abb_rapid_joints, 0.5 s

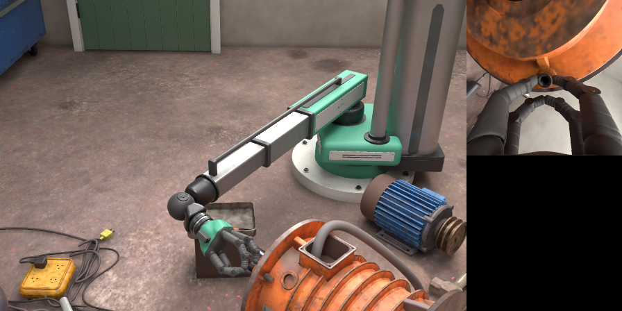R joints -56 217 217 78 -81 -119, 384 922 291, -71 67 -21, -48 -26 84, 17, tips 19 -15 146, 18 18 145, -18 5 143, -18 -5 143. Torso joints 12. Camera 349 1907 1184, 6 -86 -51, -100 -6 -1
MoveAbsJ [-56.1,216.5,216.5,78.0,-81.0,-119.4], vmax, fine, tool0;
g_MoveTo 17.1;
Set_thumb [19.1,-14.8,146.1];
Set_index [18.4,18.3,145.0];
Set_middle [-18.4,5.2,142.8];
Set_ring [-18.4,-4.7,142.7];
Set_torso [11.8];

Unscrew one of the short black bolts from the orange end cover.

MoveAbsJ [-56.1,210.8,210.9,79.8,-80.7,-162.8], vmax, fine, tool0;
g_MoveTo 2.1;
Set_thumb [19.1,-8.3,143.3];
Set_index [18.4,9.4,142.0];
Set_middle [-18.4,-1.8,139.3];
Set_ring [-18.4,2.3,139.2];
